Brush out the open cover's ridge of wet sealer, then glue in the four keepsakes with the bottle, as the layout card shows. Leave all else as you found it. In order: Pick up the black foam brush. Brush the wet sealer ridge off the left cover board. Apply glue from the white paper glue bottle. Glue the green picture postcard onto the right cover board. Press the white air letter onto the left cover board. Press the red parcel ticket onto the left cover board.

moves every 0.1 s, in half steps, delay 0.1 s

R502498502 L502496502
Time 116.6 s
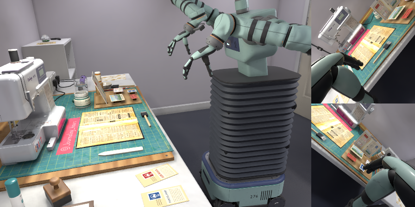C521 R530548561500600500401500490081t513490603i518589604m503590605e535477631 L540556473500600500599500510081t513510603i518411604m503411605e629526444

R502492502 L502490502e502490498
R504478502e512474499 L504478502e504468500
R504464504500500502500e522450496 L504464504500500502500e506446500
R506452504e526440496 L506452504e506428500
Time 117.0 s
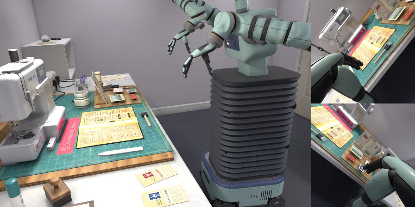C521 R530545561500600500401500490081t513490603i518589604m503590605e536475631 L539553473500600500599500510081t513510603i518411604m503411605e629523444

R506446504e524442500 L506444502e502426500
R502448502e522446502 L502448502e500430500
R498460502498500500500e516456501 L498458502e500438500
R498462502e514458499 L500460502e500442500
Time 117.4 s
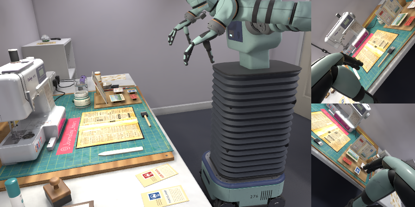C521 R531534561499600500401499489081t513490603i518589604m503590605e542461631 L540542473499600500599501510081t513510603i518411604m503411605e631507444

R500458502e516454497 L500458502e502436502
R502456502e516454497 L502456502e502436502
R502460504e512458497 L504458502e500438502
R500460504e512458497 L502458502e500434502
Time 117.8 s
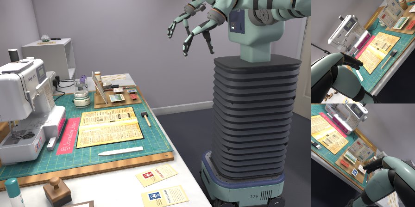C521 R530525561499600500401499489081t513490603i518589604m503590605e546451631 L540533473499600501599501510081t513510603i518411604m503411605e631494445

R500458502e514454497 L500456502e498430504
R500460502e514456495 L500458504e498432504
R500468502500500498500e510462493 L502468502e496434504
R500480502e505472492 L502480502e496444504
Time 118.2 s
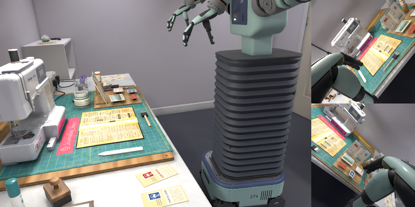C521 R530517561500600500401500490081t513490603i518589604m503590605e549440631 L540525473499600500599501510081t513510603i518411604m503411605e631479445

L502492502500500498500e496470502
hold
R500498502
hold
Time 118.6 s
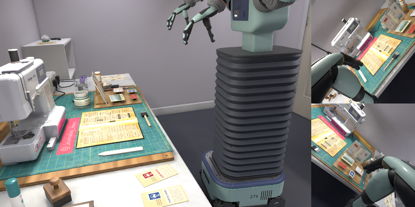C521 R530516561500600500401500490081t513490603i518589604m503590605e549437630 L540524473500600500599499510081t513510603i518411604m503411605e631472446

hold
hold
R508498499498502498500
R512502495491506493500
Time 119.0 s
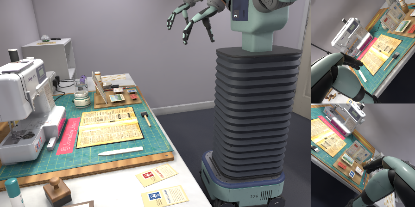C521 R530516561501600500401500490081t513490603i518589604m503590605e549437630 L540524473500600500599499510081t513510603i518411604m503411605e631472446

R517508489485510485500e494510500
R527514482476516478500e492512501
R534516473470522472500e486520505
R542514467465528465500e482528505
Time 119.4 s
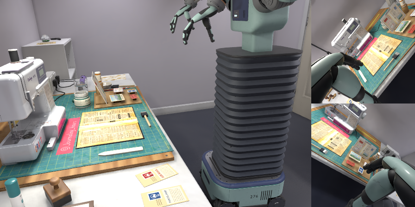C521 R535519557513598485401513499081t513490603i518589604m503590605e548439631 L539524473500600500599500510081t513510603i518411604m503411605e631472446

R549514462462536455500e481534508
R553508458458544445500e479538512
R557502453455550437500e477546512
R556492450454558427500e477548514
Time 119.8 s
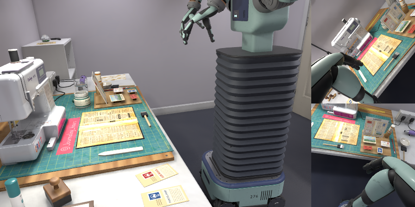C521 R546521546536579450415550518081t513490603i518589604m503590605e544446632 L540524473500600500599500510081t513510603i518411604m503411605e631472446

R554482448455566417500e477554516
R548468446459572407500e477562518
R538458449462574397500e479566518
R525448454467576384500e482568521
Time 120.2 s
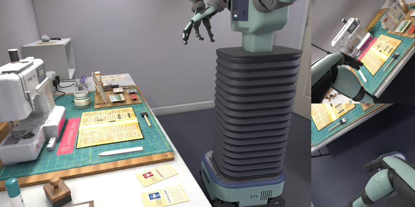C521 R557515532535530411478595524081t513490603i518589604m503590605e539457635 L540524473500600500599500510081t513510603i518411604m503411605e631472446

R509440461470578374500e484574525
R494436468473576364500e488578523
R478428476470572350500
R461416489460564347500
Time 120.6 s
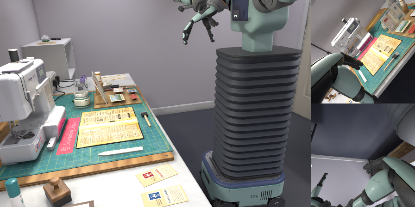C521 R556501523487497401573568489081t513490603i518589604m503590605e536472639 L539524473500600500599500510081t513510603i518411604m503411605e631472446

R440416507449560356500
R416434529446562370500e509600535
R396466550450564377500e515604535
R385504571457566379500e521598535
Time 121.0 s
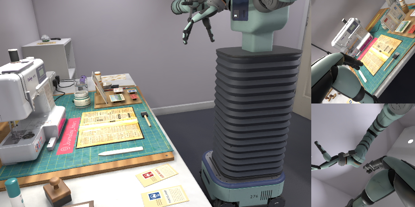C521 R539487526441505420574464443081t513490603i518589604m503590605e536489646 L539524473500600501599500510081t513510603i518411604m503411605e631472446

R388542585465568384500e527590532
R403574596474568392500e530580530
R426600604482566399500e534576529
R452614610491564406500e538572527
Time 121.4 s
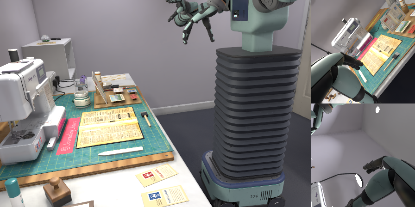C521 R515500546429549449487420442081t513490603i518589604m503590605e541508654 L539524473500600501599500510081t513510603i518411604m503411605e631472446

R478616608497560416500e538564525
R502614604504554425500e538556523
R520606601509548435500e538552521
R531592594512542443500e538546519
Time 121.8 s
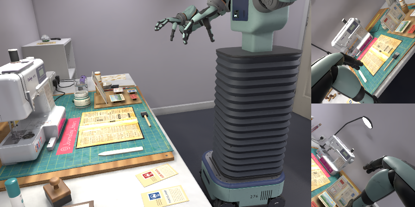C521 R512527569456586474423448463081t513490603i518589604m503590605e550522661 L540524473500600500599500510081t513510603i518411604m503411605e631472446

R539578585514534451500
R542564575517528459500
R539550565517522465500
R534538556514516473500 L502496502
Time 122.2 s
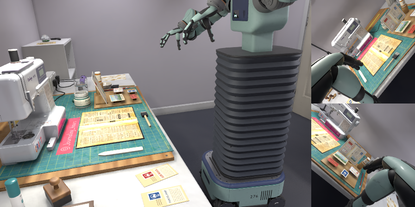C521 R521544587484598490403482481081t513490603i518589604m503590605e558531666 L540524473500600500599500510081t513510603i518411604m503411605e631472446

R530530546512512479500
R525520536511508483500e518514505
R518512525507506489500e514514501
R511506513504504496500
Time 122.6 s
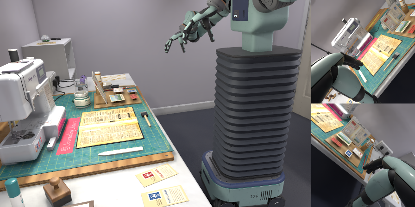C521 R527550597498600499401498488081t513490603i518589604m503590605e563535668 L539523473500600501599500510081t513510603i518411604m503411605e631472446

R506502506502502498500
hold
R500496502
hold
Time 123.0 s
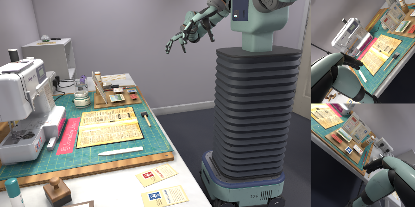C521 R528551597500600500401500490081t513490603i518589604m503590605e564536668 L539524473500600500599500510081t513510603i518411604m503411605e631472446

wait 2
R504496504
hold
R502496504
hold
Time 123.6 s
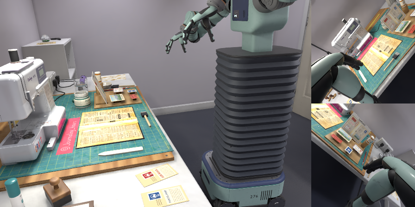C521 R528551598500600500401500490081t513490603i518589604m503590605e564536668 L539524473500600500599500510081t513510603i518411604m503411605e631472446

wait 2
B503503501
B508508502
B513515503
L496502494500500500500 B518521504
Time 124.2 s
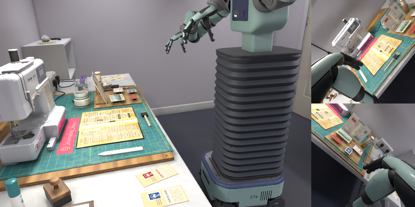C521 R527550597500600500401500490081t513490603i518589604m503590605e562535666 L539523472500600500599500511081t513510603i518411604m503411605e630472444

B524527505
B529533506
L500500496 B533538507
B537541508
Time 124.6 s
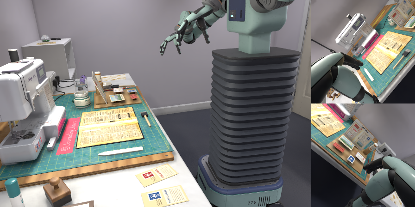C521 R518551582500600500401500488081t513490603i518589604m503590605e552535653 L531523457500600500599500512081t513510603i518411604m503411605e623471432

B540545509
B543548510
B544550510
B545551510
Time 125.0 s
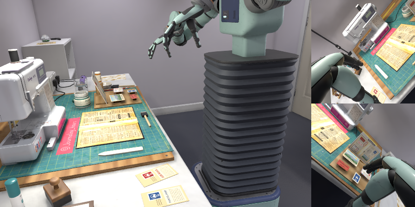C521 R503551557500600500401500485081t513490603i518589604m503590605e535535629 L520523433500600500599500515081t513510603i518411604m503411605e612472410

B545552511
B545551511
B544549510
B542547509
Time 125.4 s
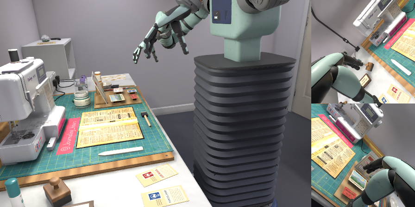C521 R486551528500600500402500482081t513490603i518589604m503590605e516535601 L507524404500600500598500518081t513510603i518411604m503411605e600472385

B539545509
B536541508
B533536507
B528531506
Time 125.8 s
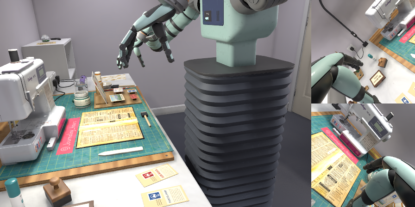C521 R472551502500600500402500479081t513490603i518589604m503590605e500535576 L496524379500600500598500521081t513510603i518411604m503411605e590472362

B523526505
B518521504
B513514503
B507508502
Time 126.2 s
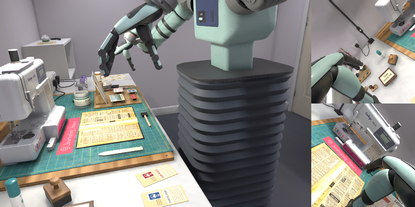C521 R464551486500600500402500478081t513490603i518589604m503590605e491535562 L490524364500600500597500522081t513510603i518411604m503411605e584472348

hold
hold
hold
L502496500
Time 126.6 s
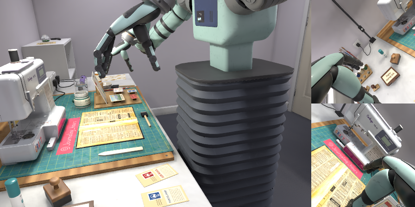C521 R463551484500600500403500478081t513490603i518589604m503590605e490535559 L490524361500600500597500523081t513510603i518411604m503411605e583472346

hold
hold
hold
hold
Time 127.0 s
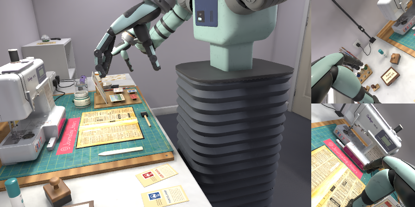C521 R463551484500600500403500478081t513490603i518589604m503590605e489535558 L489524361500600500597500523081t513510603i518411604m503411605e583472346

hold
R511510507t500505501i500495501m500495500
R519528511t500510501i500490501m500489500
R527544514t500511501i500488501m500488500
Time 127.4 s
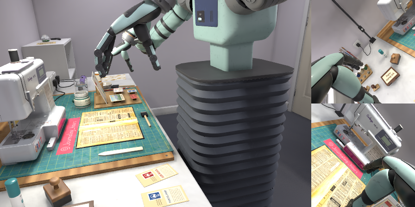C521 R464552484500600500403500478081t513491604i518588605m503589605e490536559 L490523361500600500597500523081t513510603i518411604m503411605e583472346

R538558519500498500500t500512500i500488500m500488500
R544568523t500512500i500489500m500488500
R546572523t500505500i500498500m500498500
R546574523t501517498i500490499m500494499e539508537
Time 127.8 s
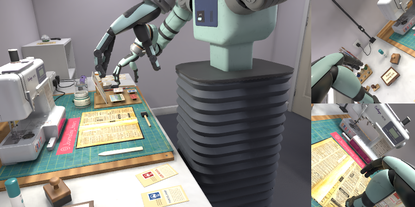C521 R471565488500600500403500477055t513505605i518572606m503573605e499540566 L490523361500600500597500523081t513510603i518411604m503411605e583472346

R546574523t500501500i500499500m500499500e535502535
R542568523500498500500t500513498i500491499m500493499
R538560519t499495500i500502500m500499500
R529546516
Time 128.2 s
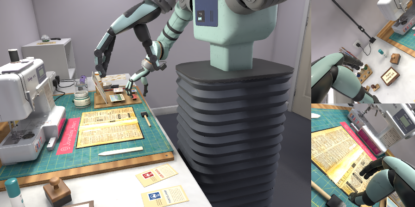C521 R481581492500600500403500476041t513514604i518567605m504569605e507542573 L490523361500600500597500523081t513510603i518411604m503411605e583472346

R521528510
R510514505
hold
hold
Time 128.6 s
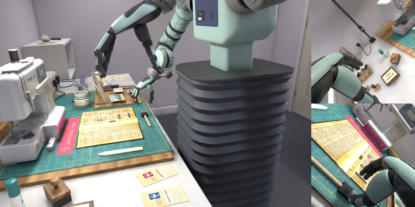C521 R485589495500600500403500476046t512510604i518568605m504569605e511542575 L490523361500600500597500523081t513510603i518411604m503411605e583472346

R500496502
hold
hold
R502514502
R502534502
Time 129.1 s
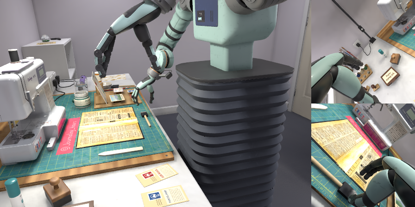C521 R485589495500600500403500476046t512510604i518568605m504569605e511542575 L490523361500600500597500523081t513510603i518411604m503411605e583472346

R502544502e498502498
R502546502
R500538502
R500528502
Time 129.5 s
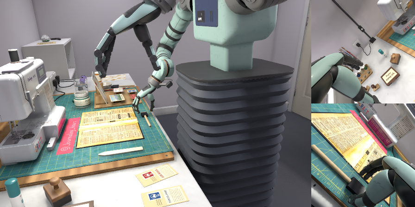C521 R485599495500600500403500476046t512510604i518568605m504569605e511543575 L490524361500600500597500523081t513510603i518411604m503411605e583472346

R502514502
R502502502
hold
hold
Rt501504500i500497500m500498500
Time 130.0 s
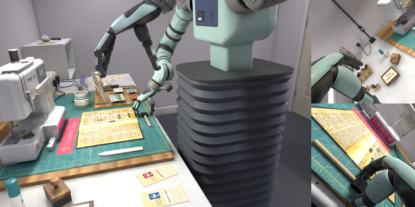C521 R485602495500600500403500476046t512510604i518568605m504569605e512544574 L490523361500600500597500523081t513510603i518411604m503411605e583472346

Rt501506500i500495500m500496500
Ri500495500m500496500
Rt500504500i500495500m500496500
Rt500503500i500495500m500496500
Rt500503500i500495500m500496500
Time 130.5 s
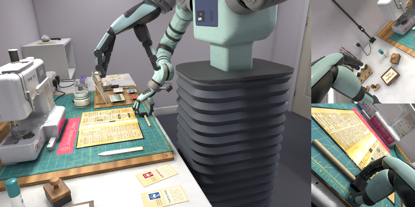C521 R485602495500600500403500476036t513515604i518563605m504564605e512544574 L490523361500600500597500523081t513510603i518411604m503411605e583472346

Rt500503500i500495500m500496500
Rt500503500i500495500m500496500
Rt500503500i500495500m500496500
Rt500503500i500495500m500496500
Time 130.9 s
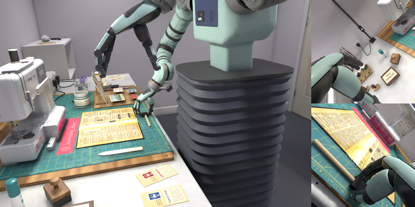C521 R485602495500600500403500476027t513519604i518557605m504559605e512544574 L490523361500600500597500523081t513510603i518411604m503411605e583472346

Rt500499500i500499500m500496500
Rm500496500
Ri500501499m500496500
Ri500501500m500496500
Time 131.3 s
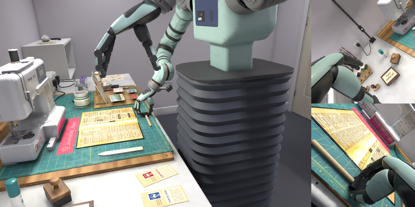C521 R485602495500600500403500476025t513518604i518555606m504555605e512544574 L490523361500600500597500523081t513510603i518411604m503411605e583472346

Rt500508499i500495499m500499500
Rt501515497i500490498m500498499
Rt501521495i499487496m500496498
Rt501519495m500495497
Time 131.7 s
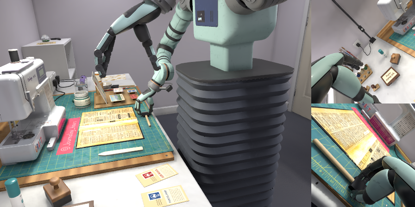C521 R485602495500600500403500476022t513519604i518554605m504554605e512544574 L490523361500600500597500523081t513510603i518411604m503411605e583472346

Rt502519495i499487496m500493497
hold
hold
hold
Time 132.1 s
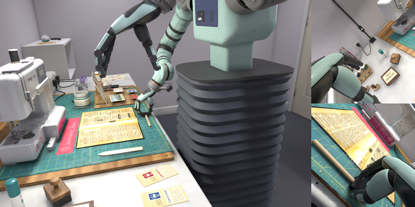C521 R485602495500600500403500476021t513520604i517553605m503553605e512544574 L490523361500600500597500523081t513510603i518411604m503411605e583472346

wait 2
R502494502
R502480502
R500464502498500500500
R494456496494500498500e487488507
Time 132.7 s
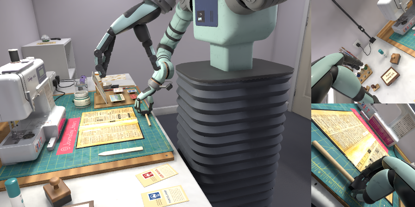C521 R485600495500600500403500476021t513520604i517553605m503553605e512544574 L490524361500600500597500523081t513510603i518411604m503411605e583472346

R483454489490500497500e476484506
R464468479482500495500e472480502
R450486472473500494500e470478502
R443494466467500493500e468478498
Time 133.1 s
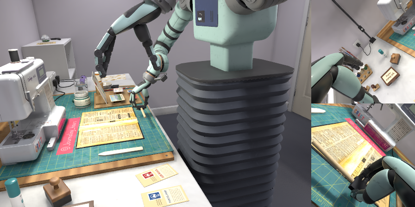C521 R479592491503599489403500476021t513520604i517553605m503553605e508540575 L490523361500600500597500523081t513510603i518411604m503411605e583472346

R439498463465502493500e470482496
R437498463465502493500
R437496463465500493500
R437496463465500493500
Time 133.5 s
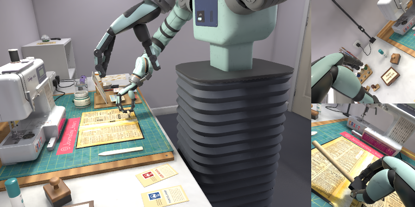C521 R466592481509593465403500477021t513520604i517553605m503553605e501537574 L490523361500600500597500523081t513510603i518411604m503411605e583472346

R437498463463500493500
R437500463463500493500
R437498463465502493500
R441498464467502493500t501519494m500495498
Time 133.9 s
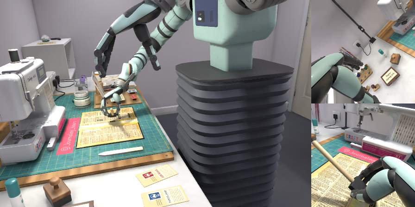C521 R452592472514580442403500477021t513520604i517553605m503553605e496536569 L490523361500600500597500523081t513510603i518411604m503411605e583472346

R445500468469502494500
R458498475476502496500
R473498484484500497500
R487498493
